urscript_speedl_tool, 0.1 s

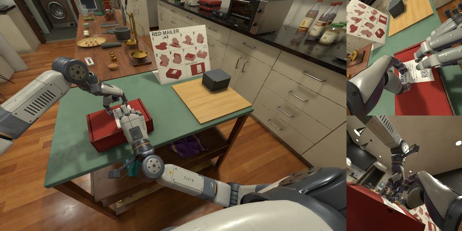R -185 382 366, -45 30 84, -14 -95 27, 25, tips 15 27 124, 24 67 125, 6 67 125, -10 40 66, -21 39 60. L -237 411 424, -10 99 -11, -66 -15 -73, 33, tips 15 -23 125, 24 -72 126, 7 -71 125, -10 -40 66, -22 -39 59. Base. Camera 1288, 0 72 69, 100 0 0

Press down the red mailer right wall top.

speedl(in_tool([0.001, -0.001, -0.011, 0.00, 0.00, 0.00]), a=5) # right
rq_move(190) # right
set_thumb([0.000, 0.000, 0.000]) # right
set_index([0.000, 0.000, 0.000]) # right
set_middle([0.000, 0.000, 0.000]) # right
set_ring([0.000, 0.000, 0.000]) # right
set_little([0.000, 0.000, 0.000]) # right
speedl(in_tool([0.000, 0.000, 0.000, 0.00, 0.00, 0.00]), a=5) # left
rq_move(156) # left
set_thumb([0.000, 0.000, 0.000]) # left
set_index([0.000, 0.000, 0.000]) # left
set_middle([0.000, 0.000, 0.000]) # left
set_ring([0.000, 0.000, 0.000]) # left
set_little([0.000, 0.000, 0.000]) # left
set_base([0.000, 0.000, 0.00])
